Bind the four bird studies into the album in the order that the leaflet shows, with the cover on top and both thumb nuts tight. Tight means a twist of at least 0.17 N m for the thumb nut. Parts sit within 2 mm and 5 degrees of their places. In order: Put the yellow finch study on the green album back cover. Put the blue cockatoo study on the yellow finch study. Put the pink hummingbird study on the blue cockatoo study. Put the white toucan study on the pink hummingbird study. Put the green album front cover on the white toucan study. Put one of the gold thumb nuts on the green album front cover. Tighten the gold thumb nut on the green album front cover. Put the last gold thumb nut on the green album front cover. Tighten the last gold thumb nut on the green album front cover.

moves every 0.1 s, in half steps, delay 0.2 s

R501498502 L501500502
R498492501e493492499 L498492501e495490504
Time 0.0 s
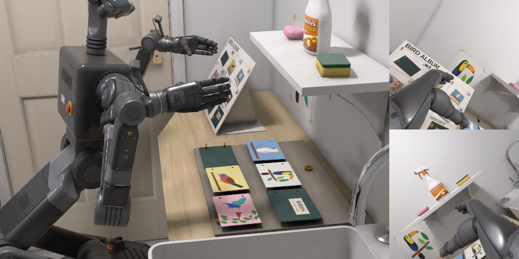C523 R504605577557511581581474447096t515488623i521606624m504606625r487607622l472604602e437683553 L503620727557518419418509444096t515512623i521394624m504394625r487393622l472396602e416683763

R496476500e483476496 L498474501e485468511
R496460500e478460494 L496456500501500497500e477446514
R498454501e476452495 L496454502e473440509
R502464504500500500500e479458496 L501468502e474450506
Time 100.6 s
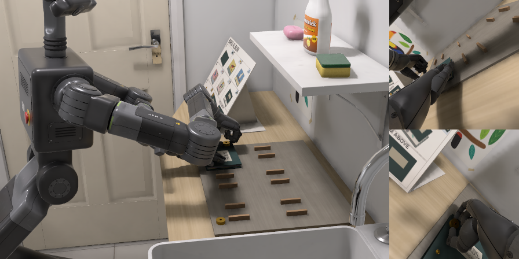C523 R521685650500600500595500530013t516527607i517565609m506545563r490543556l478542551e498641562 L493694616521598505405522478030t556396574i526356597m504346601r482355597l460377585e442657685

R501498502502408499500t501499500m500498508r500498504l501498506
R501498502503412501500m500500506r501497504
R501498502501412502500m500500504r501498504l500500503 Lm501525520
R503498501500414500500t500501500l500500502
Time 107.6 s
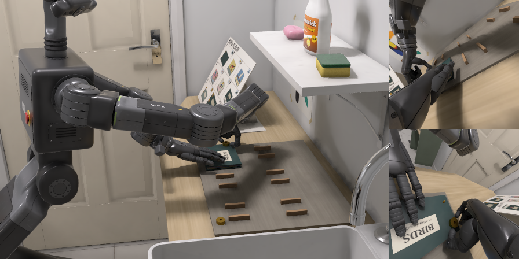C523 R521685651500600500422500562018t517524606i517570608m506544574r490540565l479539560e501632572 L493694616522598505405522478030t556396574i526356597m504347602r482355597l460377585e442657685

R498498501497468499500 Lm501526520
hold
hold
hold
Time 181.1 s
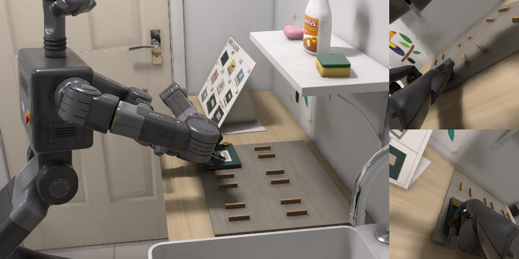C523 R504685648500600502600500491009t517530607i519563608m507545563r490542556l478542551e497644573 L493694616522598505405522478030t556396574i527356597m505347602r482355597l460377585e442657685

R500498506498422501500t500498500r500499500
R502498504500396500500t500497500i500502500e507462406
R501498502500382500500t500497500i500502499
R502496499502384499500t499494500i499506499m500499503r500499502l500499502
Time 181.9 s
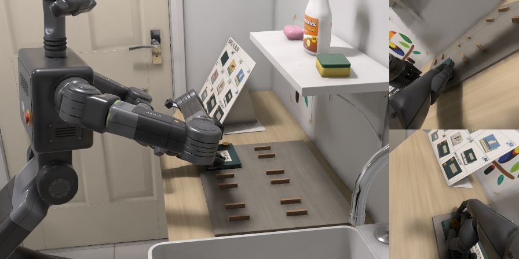C523 R504685648500600499555501583019t516523607i517569608m507544566r490541558l478541552e498633550 L493694615521598505405522478030t556396574i527356597m504346602r482355597l460377585e442657685

R502498504500416500500m500499504r500500502l500500502
R500498504500416500500m500499503r500500502
R500498504500418500500r500500502e505524537
R499500503501408502500r500500502l501500501e501544556
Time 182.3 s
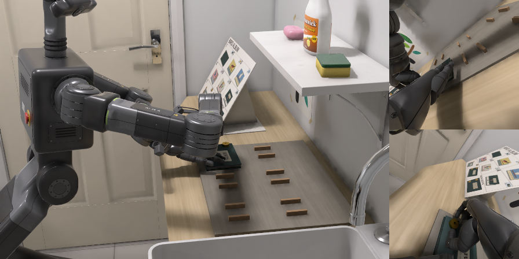C523 R505685649500600499498501600018t517524606i517570608m507544573r490540564l478540557e499628549 L493694616522598505405522478030t556396574i527356597m504347602r482355597l460377585e442657686

R496502502501392502500 Lm500524519
R497502503500386500500l500500501
R495502504500392500500l500499501
R497500503500420500500
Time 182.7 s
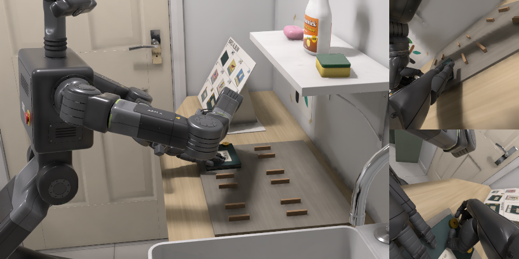C523 R505685649500600500438500578017t517524606i517570608m507543574r490540566l479540558e499635559 L493694616522598505405522478030t556396574i527356597m504347602r482355597l460377585e442657685

R498500501499460498500
hold
hold
hold
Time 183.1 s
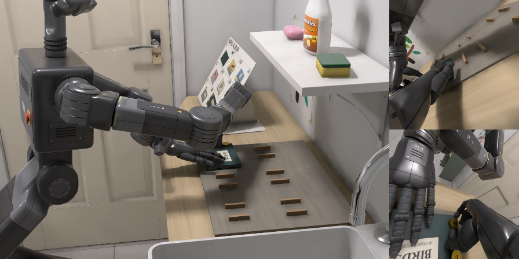C523 R504686650500600501406499534017t517524606i517570608m507543574r490540566l478539559e500635574 L493694616522598505405522478030t556396574i527356597m505347602r482355597l460377585e442657685

Rt500503500i500496500
Rt501505500i501495500
R500500500498502501500i501495500
R500500500498508501500i501495500
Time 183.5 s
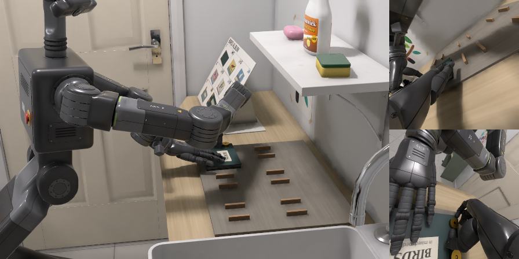C523 R504686649500600500406500534017t517524606i517570608m507543574r490540566l478539559e500635575 L493694616522598505405522478030t556396574i527356597m504347602r482355597l460377585e442657685

R500498500500534500500t500497500i501495500e501500465 Lm501523520
R500498500500566500500t500501499i500496498
R501500497500594500500t501511495i502489493m500500497r500500497l501501498
R501500497500610500500t502521491i503483489e492496402
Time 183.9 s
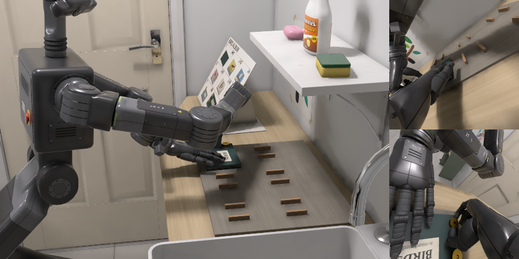C523 R504686650500600500409500542011t517527606i518564608m507543574r490540566l478539559e500635572 L493694616522598505405522478030t556396574i527356597m505347602r482355597l460377585e442657685

R501498497502608499500t503521490i504482489m500500497r500500497l501500497 Lm500523520
R499498498502596499500t504523489i504479488m500500497r500500497l500500498
R497498499503590501500m500500497r500500497l500500498 Lm501523519
R498500501503588501500m500500497r500500497l500500498e492500464 Lm501524520
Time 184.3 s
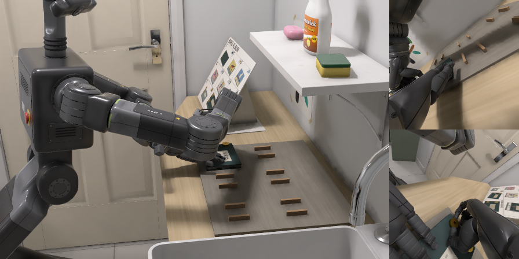C523 R505686649500600499457501590009t516529606i520562607m507543571r490540564l479540557e499634555 L493694615521598505405522478030t556396574i527356597m504346602r482355597l460377585e442657685

R496500502500588500500t504522487m500500497r500500497l501501498
R496500500500588500500 Lm501523519
R496502500500594500500i505479486m500500497r500501497l500501498
R496502502500598500500
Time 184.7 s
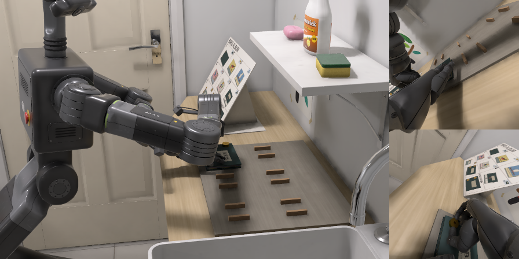C523 R505686649500600500517500599009t517529607i518563608m507543568r490540560l479540555e497633547 L493694615522598505405522478030t556396574i527356597m504346602r482355597l460377585e442657685

R494502502500606500500 Lm501524519
R494502502498618501500m500501498r500501499l500501498
R495502504498622501500e499540607
R495502504497616499500
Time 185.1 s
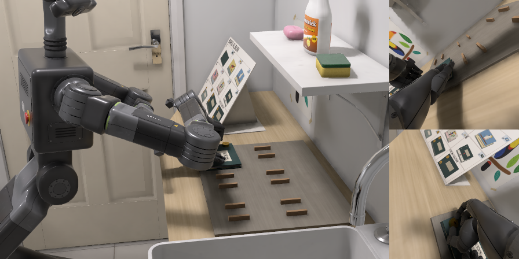C523 R505685648500600500575500566008t517530607i518563608m507543565r490541558l479541553e497639553 L493694615521598505405522478030t556396574i527356597m504346602r482355597l460377585e442657685

R495500504499584498500m500501499r499501499
R498500505499542498500
hold
hold
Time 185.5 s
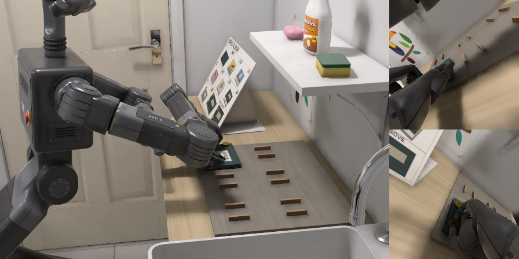C523 R504685648500600500600500497009t517530607i518563608m507544563r490541557l478542551e496647572 L493694616521598505405522478030t556396574i527356597m505347602r482355597l460377585e442657685

R501500502500500500500
hold
hold
Lm500524520
R501500502
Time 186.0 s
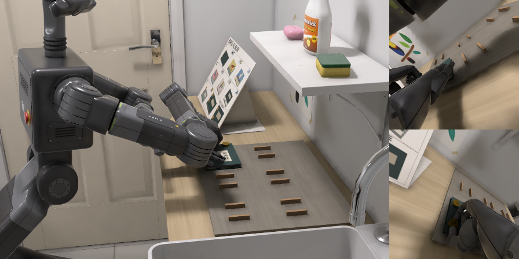C523 R504685648500600501600500492009t517530607i518563608m507545563r490542556l478542551e495647573 L493694616521598505405522478030t556396574i527356597m504346601r482355597l460377585e442657685

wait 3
R500500504500496500500t503520489i504480488r500501499
R500500504498488501500t501510496i502490496r500501500
R500500506498456501500t500499500i500499500r500499500
R500498506498422501500i499501500r500499500
R500498504500394500500t501498500i500502500e509464406
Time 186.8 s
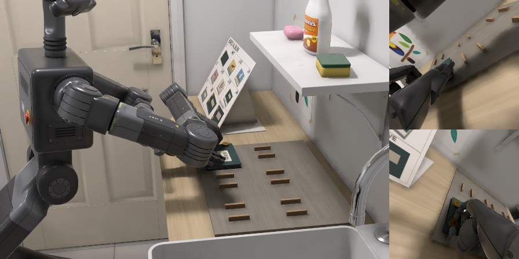C523 R504685648500600500600500498009t517530607i518563609m507545563r490543556l478542551e495647572 L493694615521598505405522478030t556396574i527356597m504346601r482355597l460377585e442657685

R502498504501384502500t500497500i500502500 Lm501524521
R501498502503386501500t500496500i500503499
R501498502503392501500t499494501i499505499m500499505r500499502l500498504e500452433
R501496502502400499500t500498499m500499506r500499506l500499503 Lm501523520
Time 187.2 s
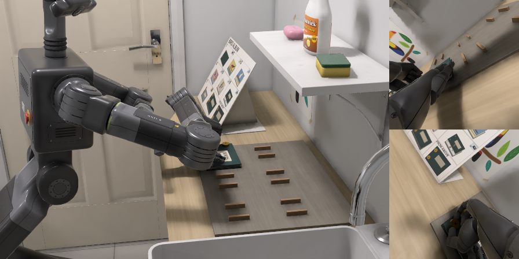C523 R504685649500600499576501565014t517527607i518566609m507545563r490541556l478542551e497641557 L493694616521598505405522478030t556396574i527356597m504346602r482355597l460377585e442657685

R503496503502410499500m500500506r500499505l501498506
R503498503503414501500m500500506l501499504
R502498504501414502500m500500505r500501504l500500503 Lm501522519
R500500504501414502500m500499504l500500502
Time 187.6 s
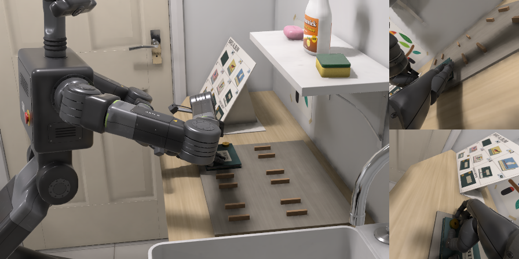C523 R504685649501600499519501598019t517524607i517570608m507544569r490540561l478540555e497633548 L492694616521598505405522478030t556396574i527356597m504346602r482355597l460377585e442657685

R500500504500412500500l500500502
R499500503500404500500r500500502
R497502503500392500500m500500501
R497502503501390502500r500499501l501500501e507502596
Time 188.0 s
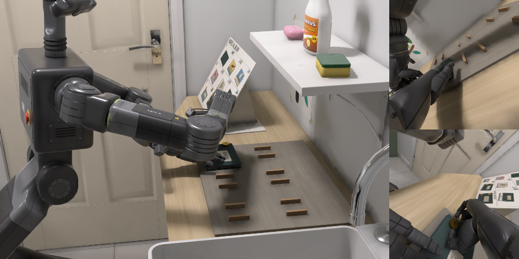C523 R505685649501600499460501591018t517524606i517570608m507543574r490541565l478539559e499633553 L492694615521598505405522478030t556396574i527356597m504346602r482355597l460377585e442657685

R497502503500394500500 Lm501522518
R498500501500426500500
R498500501498464501500 Lm501522518
Lm500523519
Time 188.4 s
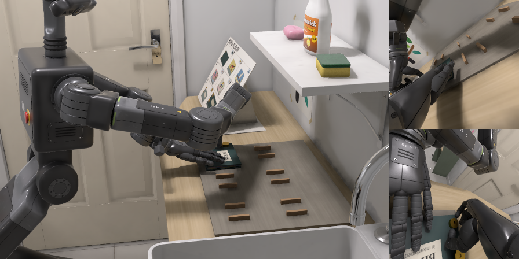C523 R504686650500600501409500541018t517524606i517570608m507543574r490540566l479539560e500634570 L493694616521598505405522478030t556396574i527356597m504346602r482355597l460377585e442657685

hold
hold
R498500501t500504500i500496500
R498500501499502498500t501505500i501495500
Ri501495500 Li499500500
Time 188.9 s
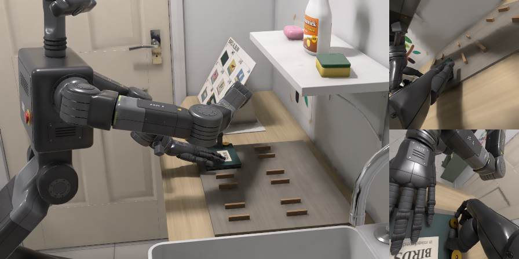C523 R504686649499600500406499533018t517524606i517570608m507543574r490540566l479539560e500634575 L493694616521598505405522478030t556396574i527356597m504346601r482355597l460377585e442657685

R500500500500508500500t500498500i501495500 Lm501524519
R500500500500534500500i501495500
R500500500500566500500i500495500e500502433 Lm501524520
R501498497500594500500t501506498i501494497m500500499r500500499l500500499 Li500501500m500524520
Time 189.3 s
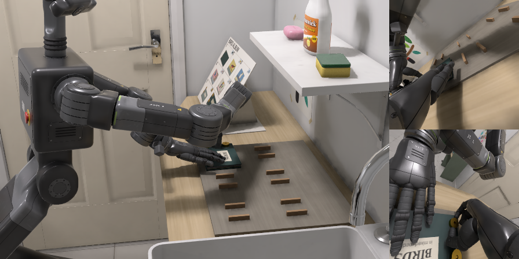C523 R504686650500600500407500536012t517527607i518565608m507543574r490540566l479539560e500634574 L493694616521598505405522478030t556396574i526356596m504346601r482355597l460377585e442657685

R503498497500610500500t501516494i502487492m500500497r500500497l500500497 Lm500525520
R503498497502608499500t502523490i504482487 Lm500524520
R502496499502598499500t502520491i504482488m500500497r500500497e493480430
R500496500502590499500t503522490i505479487m500500497r500500497l501501498 Lm501525521
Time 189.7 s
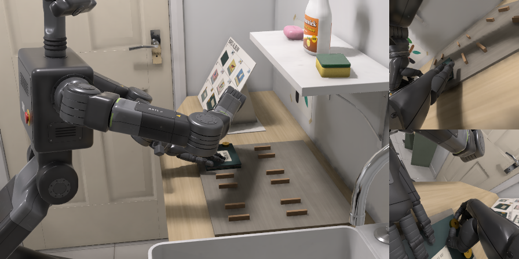C523 R504686649500600499441501581009t517528606i518561607m507544573r490540565l479539559e499634559 L493694616521598505405522478030t556396574i526357596m504346601r482355597l460377585e442657685

R500496500503586501500m500500497l501501498e492494464
R498498501503584501500t503521489i505478486m500500497r500500497l501501498 Lm501525521
R498498501502586499500m500500497r500500497l500500498
R498498501500592500500 Li500500501
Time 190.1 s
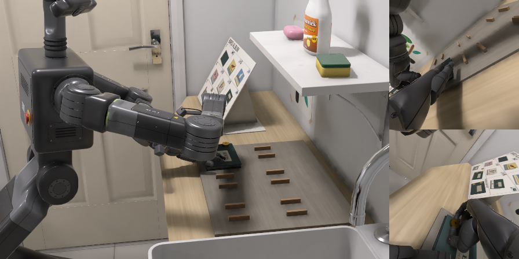C523 R505686649500600499501501600008t517530606i518562608m507544569r490540561l479540555e498631548 L493694616521598505405522478029t556396574i526357596m504347602r482355597l460377585e442657685

R498498501500598500500m500500497r500501497l500500498
R498500501500606500500
R498500501500618500500
R496500502500620500500m500501498r500501499l500501499e501538601 Li501500500
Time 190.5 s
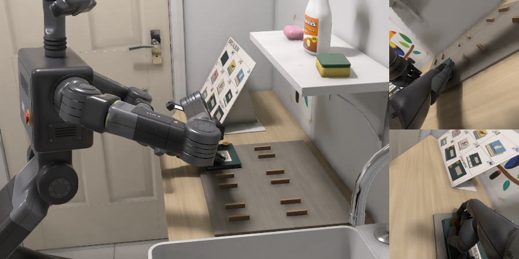C523 R505686648500600499560501580008t517530606i518562608m507544566r490540558l479540553e497636550 L493694616521598505405522478030t556396574i526357597m504346602r482355597l460377585e442657685

R496500502499618498500
R496498502497590499500
R498498501497546499500r499501499l500501499
R498498501497514499500
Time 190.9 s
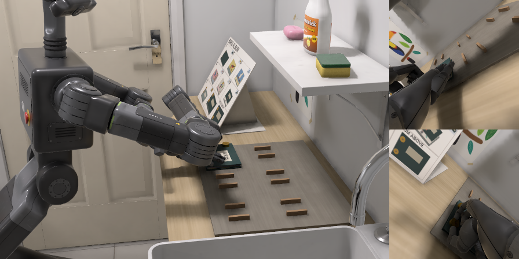C523 R504686648499600501599501512008t517530607i518562608m507544563r490541557l478541552e497644568 L493694616521598505405522478030t556396574i527356597m504346602r482355597l460377585e442657685

hold
hold
hold
hold
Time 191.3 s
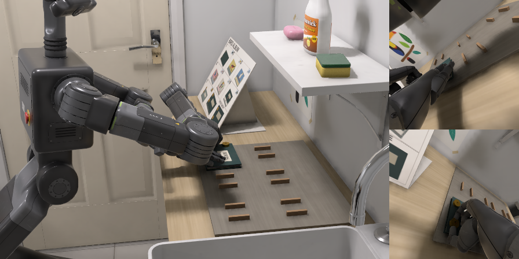C523 R504686648500600501600500492008t517530607i518562609m507545563r490542556l478542551e496646573 L493694616521598505405522478030t556396574i527356597m504346602r482355597l460377585e442657685

Lm500525521
R497498503
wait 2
R496498502500496500500t501511495i502488494
R499496503500488500500t501500500i500499500
R499496503500456500500t500499500i500501500
R499496503499422498500t500498500i500501500e511468428
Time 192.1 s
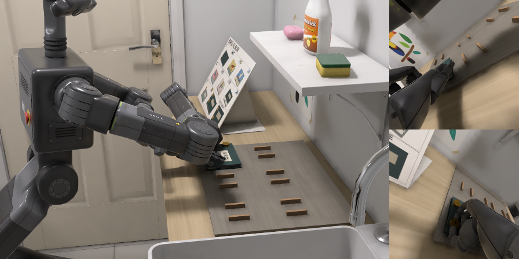C523 R504686648500600500600500492008t517530607i518562609m507545563r490542556l478542551e496646573 L493694616522598505405522478030t556396574i527356597m504346602r482355597l460377585e442657685

R501496502500396500500t500497500i500501499 Lm501525520
R501496502500384500500t499497500i500501499
R500498500502384499500t499493501i499506499m500499504r500500503l501498502e497462410
R501498502503390501500t499494500i499506499m500500506r500499504l500499503e500450433
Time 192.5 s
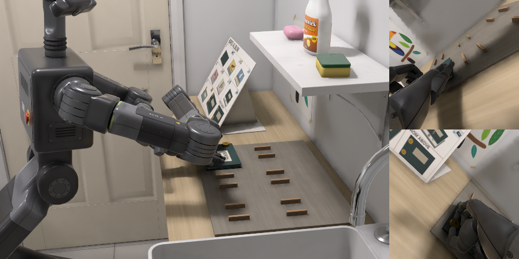C523 R504685649500600499593500538012t517528607i517565609m507545563r490542556l478542551e498641562 L493694616521598505405522478030t556396574i527356597m504346602r482355597l460377585e442657685

R503498501503402501500t500498499i499504499m500500506r500498507l501498505
R503496503503410501500m500500506l500499503
R502498504503416501500i500499500m500499505r500500504l501498504
R502498504503416501500r500500502
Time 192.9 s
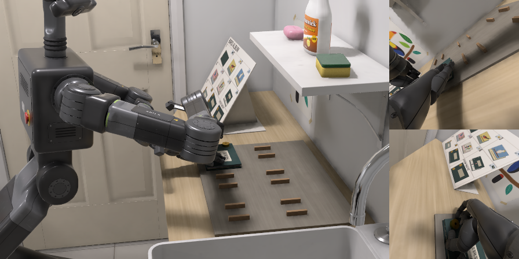C523 R504685649500600499540501592021t516522607i517571608m507544568r490541560l478541554e498632548 L493694616522598505405522478029t556396574i527357597m504347602r482355597l460377585e442657685

R501500502501416502500m499500502r500500502l501499503
R502498504500416500500r500500502
R499500503500406500500m500500501
R497502503500394500500
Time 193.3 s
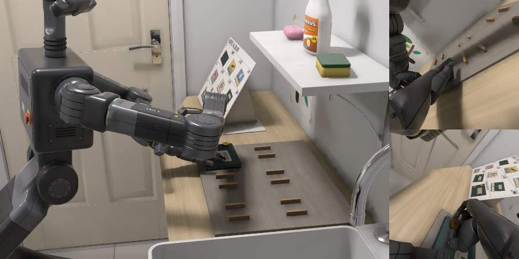C523 R504685649500600500483500599018t516523606i517570608m506543573r490540564l479539558e499630550 L493694616522598505405522478030t556396574i527357597m504347602r482355597l460377585e442657685

R497504503500388500500
R497502503500394500500
R496500502500422500500
R498498501500460500500
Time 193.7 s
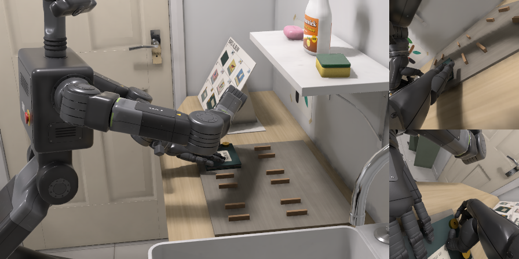C523 R504686649500600500423500564018t516524606i517570608m506543574r490540566l479539559e500633565 L493694616522598505405522478030t556396574i527357597m504347602r482355597l460377585e442657685

hold
hold
Lm500524519
hold
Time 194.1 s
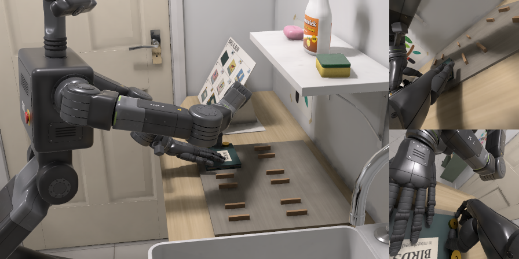C523 R504686650499600501406499533018t516524606i517570608m506543574r490541566l479539559e500634575 L493694616522598505405522478030t556396574i527357597m505347602r482355597l460377585e442657685

Ri500499500
Rt501505500i501495500
hold
R498500501500502500500i501495500
Rt500498500i500495500
R498500501500522500500i500495500
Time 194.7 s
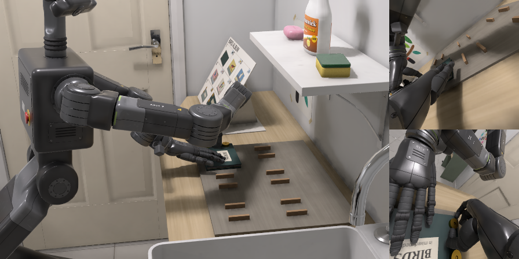C523 R504686649500600500406500534013t517526606i518566608m506543574r490541566l479539559e500633575 L493694616522598505405522478030t556396574i527356597m504347602r482355597l460377585e442657685

R500498500499554498500t500499500i500499500e502498447
R502498499499584498500t501509497i501494496m500500498r500500499l500501499
R503498497500606500500t502515494i503488492m500500497r500500497l500500498
R501498497501610502500t502520491i504482489m500500497l501500497e490492409
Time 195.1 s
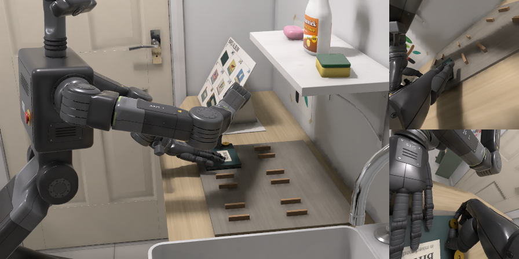C523 R504686650500600500413500549013t517525607i518562608m507543574r490541566l479539559e500634570 L493694616522598505405522478030t556396574i527356597m504347602r482355597l460377585e442657685

R499498498501600502500t502521491i504481488m500500497r500500497l501501497 Lm501524520
R497498499502590499500m500500497r500500497l501501497
R497498499502584499500t503522489i505478486m500500497
R497500499500584500500m500500497r500500497l500500498e494502474
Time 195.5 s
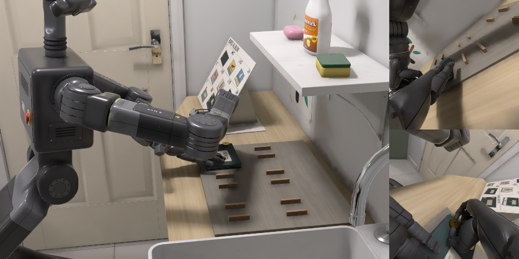C523 R505686649500600499458501591009t517528606i518562608m507543571r490540563l479539557e499632553 L493694616521598505405522478030t556396574i527357597m504347602r482355597l460377585e442657685

R497500499501584502500m500500497l500500498
R496500500500588500500
R496500500500594500500i505477485m500500497r500501497l500501498 Li499500500
R494502500500602500500
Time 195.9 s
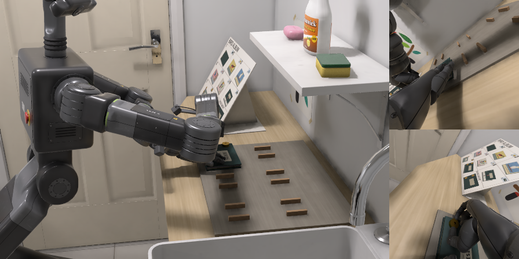C523 R505686649500600500523500597009t516529607i518563608m507543567r490540559l479540553e497632547 L493694616521598505405522478030t556396574i527356597m504346601r482355597l460377585e442657685

R494502500498612501500
R494502500498620501500t503521488m500501498r500501499l500501499e504538598
R494500502497618499500
R493500503497606499500
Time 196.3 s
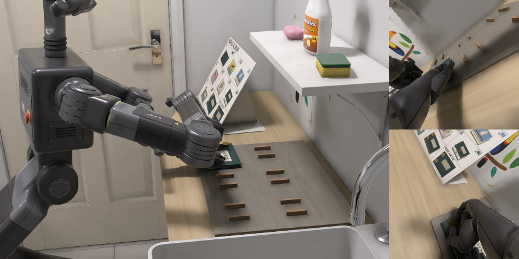C523 R505686648499600500580500559009t517529607i518563608m507543564r490541557l478541552e497639555 L493694615521598505405522478030t556396574i526356596m504346602r482355597l460377585e442657685

R495500504497568499500m500501500r500501499 Lm501525521
R495500504
hold
hold
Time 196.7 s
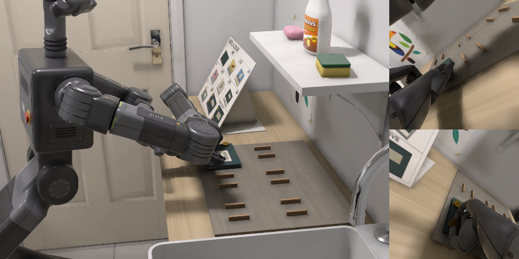C523 R504685648500600500600500494009t517529607i518563608m507545563r490542556l478542551e496645573 L493694616521598505405522478030t556396574i526356596m504346601r482355597l460377585e442657685

R501498502500500500500
hold
hold
R499500503
R501500502
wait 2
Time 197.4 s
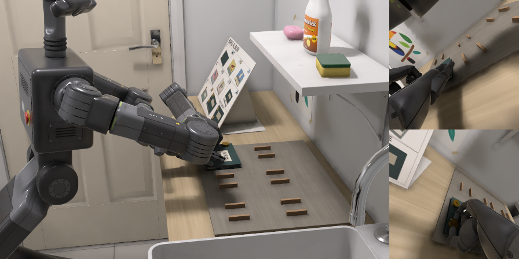C523 R504685648501600501600500492009t517530607i518563609m507545563r490543556l478542551e496645573 L493694616521598505405522478030t556396574i526356596m504346602r482355597l460377585e442657685

hold
Rt503521489i504478485
R499500503500496500500t502510495i502488494
R498500505498488501500t499500500i499500500
R498500505498456501500t499499500i499501500
R498498505499422503500t500498500i500502500
R501498502501396502500t500497500i500502499e508464404
R501496502500382500500t500496501i500502500
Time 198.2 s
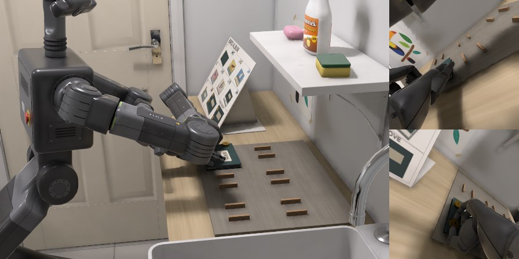C523 R504685648500600500600500504010t516529607i517564609m507545563r490543556l478542551e497645571 L493694616521598505405522478030t556396574i526356596m504346602r482355597l460377585e442657685

R501496502502384499500t499494500i499506499m500499504r500498503l500499501 Lm501526520
R501496502503392501500t500496499i500504499m500498507r500498506l501498505e499452434
R503498501503402501500t501499499m500498507r500498506l500499504
R503496503503410501500t501501499m500500506r500499503l500499503 Lm501525520
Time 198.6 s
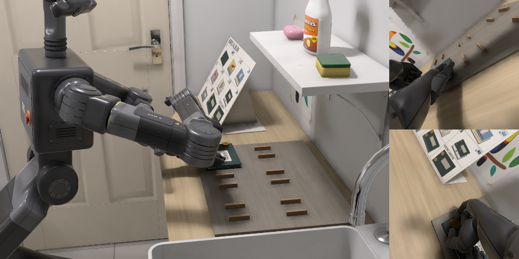C523 R504685649500600499569501572017t516525608i517567609m507545564r490542556l478541551e498638553 L493694616522598505405522478030t556396574i526356596m504346602r482355597l460377585e442657685

R502498504503416501500m500500505r500500502l500500502 Lm501525520
R502498504503418501500t500501500r500500502
R500500504502416499500 Lm501525520
R500498504500414500500r500500502l500500502
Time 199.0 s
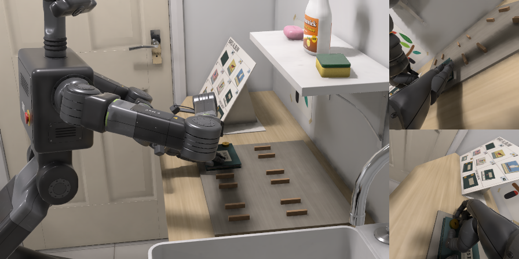C523 R504685649500600499519501598018t517523606i517570608m507543571r490540562l478540555e498630548 L493694616522598505405522478029t556396574i526356596m504347602r482355597l460377585e442657685

R499500503500406500500r500500502 Lm501525520
R497502503500392500500r500500502
R497502503500388500500l500500501 Lm501524520
R497500503500392500500
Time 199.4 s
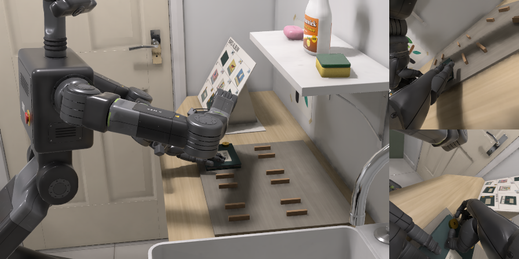C523 R504685649500600499454501589017t517524607i517570608m507543574r490540564l478540558e499632555 L493694616522598505405522478030t556396574i526356596m504347602r482355597l460377585e442657685

R496500502500422500500l501500501
R498498501500460500500l501499501
hold
hold
